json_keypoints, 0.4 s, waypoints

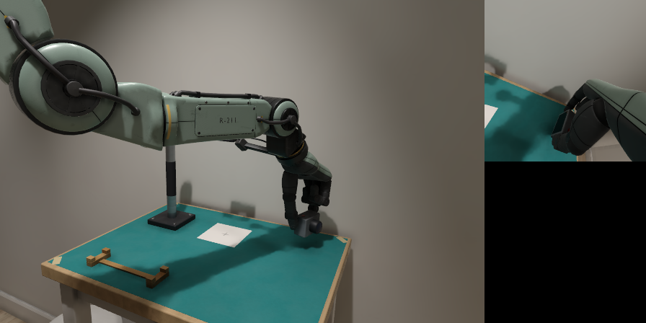R 713 -287 69, -2 -7 -100, 95 -31 0, 33, tips 20 21 148, 20 92 150, 8 54 77, -13 51 68. Camera 36 -457 347, 88 42 -22, 44 -90 3
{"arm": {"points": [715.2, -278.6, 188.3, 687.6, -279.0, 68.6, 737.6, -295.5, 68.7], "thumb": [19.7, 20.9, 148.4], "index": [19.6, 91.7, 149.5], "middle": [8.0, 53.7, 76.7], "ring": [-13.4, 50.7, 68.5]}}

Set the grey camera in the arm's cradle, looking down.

{"arm": {"points": [706.3, -280.9, 198.4, 694.9, -280.7, 77.4, 730.3, -294.3, 80.0], "thumb": [21.7, 46.4, 143.3], "index": [22.7, 67.8, 144.7], "middle": [8.0, 54.1, 76.3], "ring": [-13.3, 51.6, 66.9]}}
